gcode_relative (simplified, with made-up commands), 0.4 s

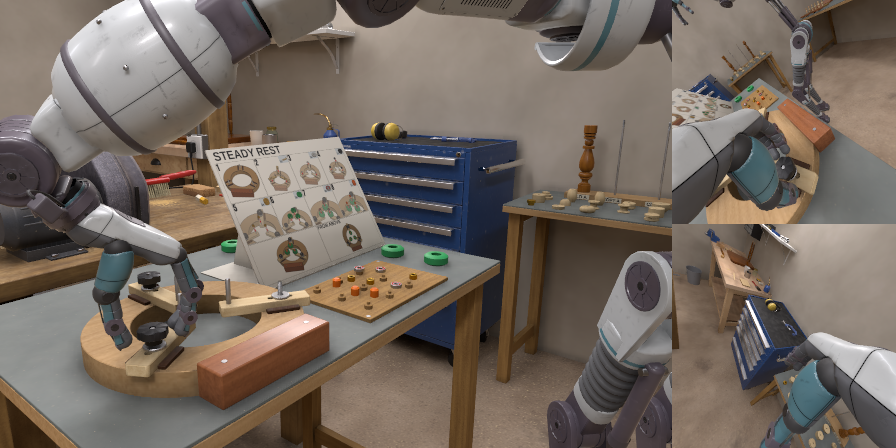R 599 54 573, 0 0 -100, 100 0 0, 119, tips 21 -14 152, 30 130 154, 6 130 155. L -251 869 82, 0 0 -100, -58 82 0, 51, tips 21 -22 153, 34 -93 155, 9 -94 154. Base. Camera -887 663 373, 97 -5 -24, -5 -100 0

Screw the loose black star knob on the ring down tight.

T2 G91 G1 X0.1 Y0.1 Z-0.6 A-0.1 B0.2 C44.9 S50.6
